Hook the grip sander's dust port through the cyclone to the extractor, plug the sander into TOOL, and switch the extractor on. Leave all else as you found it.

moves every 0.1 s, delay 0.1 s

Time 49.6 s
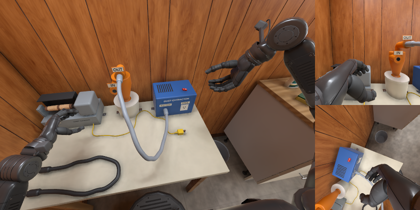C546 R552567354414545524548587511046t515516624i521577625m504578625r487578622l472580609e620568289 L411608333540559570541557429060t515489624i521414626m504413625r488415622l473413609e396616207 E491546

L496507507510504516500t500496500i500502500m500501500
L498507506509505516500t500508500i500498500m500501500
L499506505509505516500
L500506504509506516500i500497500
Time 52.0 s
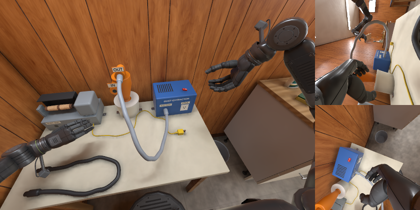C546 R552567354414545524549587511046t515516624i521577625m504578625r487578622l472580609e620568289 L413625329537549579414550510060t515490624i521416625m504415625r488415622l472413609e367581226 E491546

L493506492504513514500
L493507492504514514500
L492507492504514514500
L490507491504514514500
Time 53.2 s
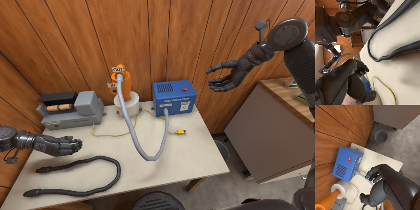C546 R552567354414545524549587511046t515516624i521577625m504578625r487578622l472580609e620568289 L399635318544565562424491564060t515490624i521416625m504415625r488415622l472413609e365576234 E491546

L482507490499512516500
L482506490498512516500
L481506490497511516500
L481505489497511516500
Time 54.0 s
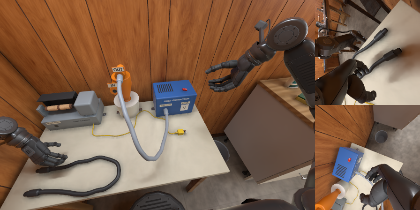C546 R552567354414545524549587511046t515516624i521577625m504578625r487578622l472580609e620568289 L382641308525586543458470585060t515490624i521416625m504415625r488415622l472413609e364572237 E491546

L483503488491508516500
L485501488491507517500
L486501487491507517500
L487500487490506516500
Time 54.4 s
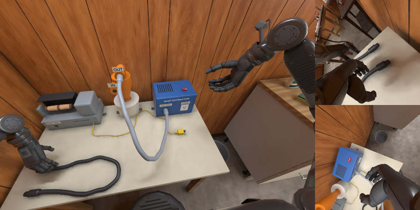C546 R552567354414545524549587511046t515516624i521577625m504578625r487578622l472580609e620568289 L375642303510594532473472592060t515490624i521416625m504415625r488415622l472413609e365572238 E491546

L488500488490505515500
L493499492493503509500
hold
hold
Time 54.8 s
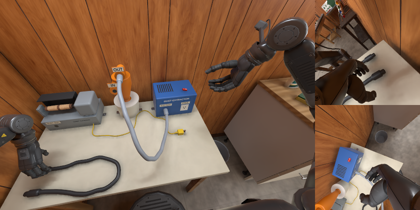C546 R552567354414545524549587511046t515516624i521577625m504578625r487578622l472580609e620568289 L370643299496598520483479596060t515490624i521416625m504415625r488415622l472413609e365573241 E491546

hold
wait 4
L498499495496502506500
L495498491492503510500
L495498491492503510500
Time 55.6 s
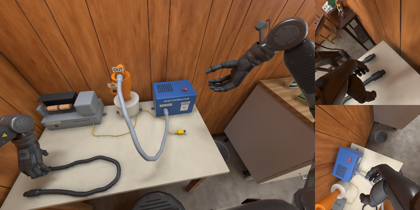C546 R552567354414545524549587511046t515516624i521577625m504578625r487578622l472580609e620568289 L370643297491598517485482597060t515490624i521416625m504415625r488415622l472413609e366574242 E491546

L496498494495502507500
L498499496497501504500
hold
hold
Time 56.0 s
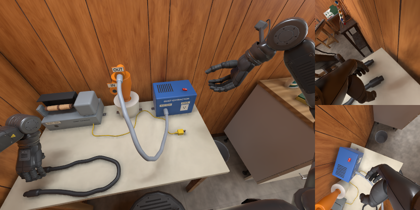C546 R552567354414545524549587511046t515516624i521577625m504578625r487578622l472580609e620568289 L368642295483598510489488599060t515490624i521416625m504415625r488415622l472413609e366574243 E491546

hold
L501508500t500494500i500505500m500506500r500506500l500505500
L501516501500499501500i500510500m500511500r500511500l500511500
L501522500i500506500m500506500r500505500
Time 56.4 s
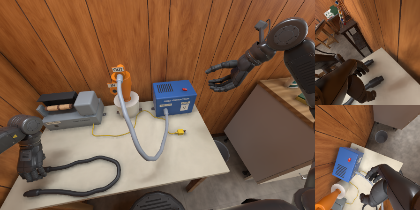C546 R552567354414545524549587511046t515516624i521577625m504578625r487578622l472580609e620568289 L368646295483598510488488599051t515486624i521420626m504421625r488420622l473418610e367576244 E491546

L500523500t500496500i500505500m500505500r500505500l500503500
L500520500t500496500i500503500m500502500l500501500
L500515500
L500508499t500496500i500503500
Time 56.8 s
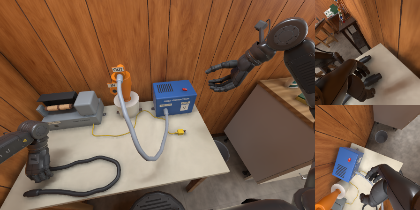C546 R552567354414545524549587511046t515516624i521577625m504578625r487578622l472580609e620568289 L368654295482598510488488599041t515482624i521426626m504426625r488425622l472423610e368579246 E491546

Lt501483497i500510498m500505499
Lt500497500i500502500m500501500
Lt499503500i500498500m500499500
Li500494501
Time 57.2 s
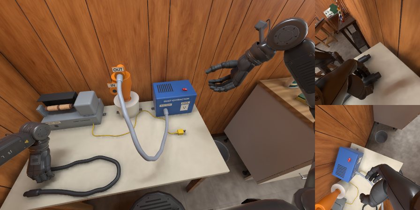C546 R552567354414545524549587511046t515516624i521577625m504578625r487578622l472580609e620568289 L368655295482598510488488599032t515476624i521430625m504428625r488425622l472423609e368579246 E491546

hold
Lt500497501i500505500m500504501r500505500l500504500
Li500505500
Li500505500r500505500l500504500
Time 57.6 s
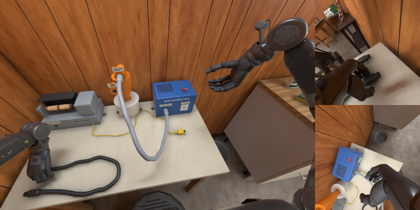C546 R552567354414545524549587511046t515516624i521577625m504578625r487578622l472580609e620568289 L368655295482598510488488599033t515478625i521430625m504429625r488429622l472426610e368579246 E491546

Lt500495500i500505500m500505500r500505500l500504500
Lt500494500i500505500m500505500r500505500l500505500
Li500505500m500505500r500505500l500505500
Lt500499500i500501500m500505500r500505500l500505500
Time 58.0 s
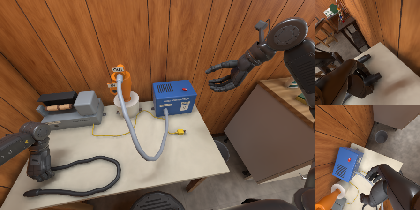C546 R552567354414545524549587511046t515516624i521577625m504578625r487578622l472580609e620568289 L368655295482598510488488599024t515473625i521435626m504434626r488435622l472431610e368579246 E491546

Lt501489497i500506498m500502499r500506500l500507500
Lt503469488i499516495m500507497
Lt506452474i499525489m500512494
Lt507449469i499529487m500515493r500503500l500502500
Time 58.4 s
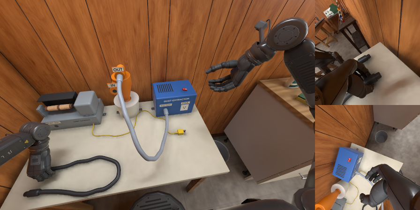C546 R552567354414545524549587511046t515516624i521577625m504578625r487578622l472580609e620568289 L368655295482598510488488599020t516470624i521435626m504435625r488439622l472438610e368579246 E491546

Lr501508497
Lt507451470i499531486m501516493l500502500
Lt507451469i500532486m502517493r501508497
Lt507450469l500502500
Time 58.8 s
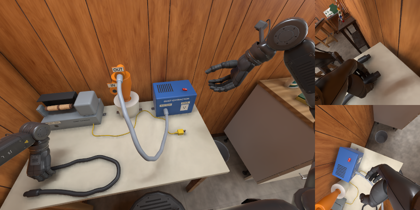C546 R552567354414545524549587511046t515516624i521577625m504578625r487578622l472580609e620568289 L368655295482598510488488599019t517469624i519434626m503436625r488440621l472440610e368579246 E491546

L501497500
L501490501
L502482503501500500500
L502479507505504500500
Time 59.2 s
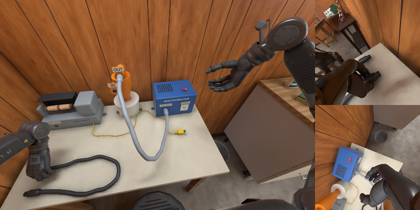C546 R552567354414545524549587511046t515516624i521577625m504578625r487578622l472580609e620568289 L368652296482598510488488599019t517469624i521434626m504435625r488440622l472441610e368578246 E491546

L500480510508508501500
L499483514511511501500
L500485516512513500500
L502485518513514499500
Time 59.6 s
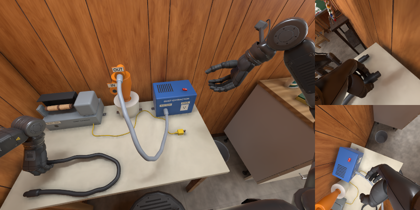C546 R552567354414545524549587511046t515516624i521577625m504578625r487578622l472580609e620568289 L368645302484595526503474596019t517469624i521434626m505435626r488440622l472441610e366574242 E491546

L505484519513514499500
L508483521513514498500
L510482522512515498500
L513481523511515497500
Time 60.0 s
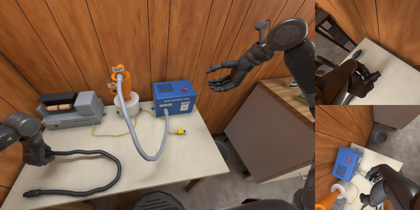C546 R552567354414545524549587511046t515516624i521577625m504578625r487578622l472580609e620568289 L372638311493589546522457587019t517469624i521434626m505435626r488440622l472441610e364571239 E491546

L516480524511516496500
L519478526511516495500
L522477526510516495500
L525476526510516495500
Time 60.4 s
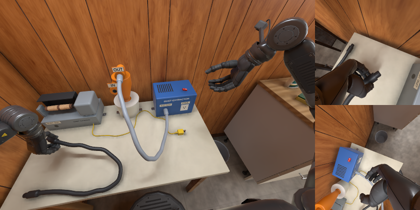C546 R552567354414545524549587511046t515516624i521577625m504578625r487578622l472580609e620568289 L380629323510581558537443573019t517469624i521434626m505435626r488440622l472441610e364570240 E491546

L528475526509516495500
L531474525508517495500
L534474524507517494500
L538474522506517494500
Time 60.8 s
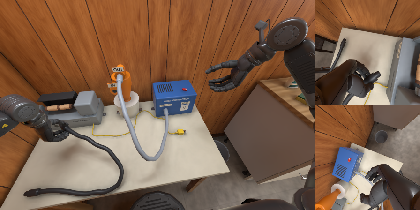C546 R552567354414545524549587511046t515516624i521577625m504578625r487578622l472580609e620568289 L391620332528573562547433557019t517469624i521434626m505435626r488440622l472441610e365570244 E491546

L542473520506517494500
L544474517505517495500
L545475515504516495500e508500524
L547476512503516495500
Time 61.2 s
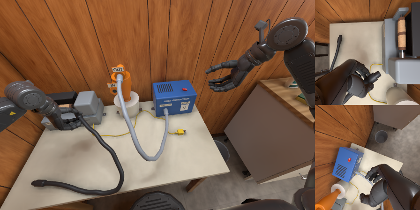C546 R552567354414545524549587511046t515516624i521577625m504578625r487578622l472580609e620568289 L412608341550565557554425537019t517469624i521435626m505435626r488439622l472441610e369571255 E491546

L547477509503516495500
L549478508502517495500
L548480508502517496500
L545483509501518497500
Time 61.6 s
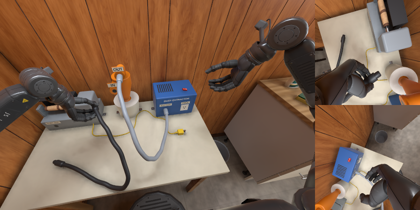C546 R552567354414545524549587511046t515516624i521577625m504578625r487578622l472580609e620568289 L433599344566560545557421521019t517469624i521435626m505435626r488439622l472441610e374571266 E491546

L540486510500518497500
L530490510500517498500
L519494511500515499500
L509498513500510499500
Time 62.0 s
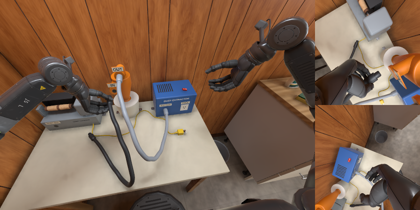C546 R552567354414545524549587511046t515516624i521577625m504578625r487578622l472580609e620568289 L447595348577558528559419506019t517469624i521435626m505435626r488439622l472441610e381571276 E491546

L502500514500505499500
L499500508
hold
hold
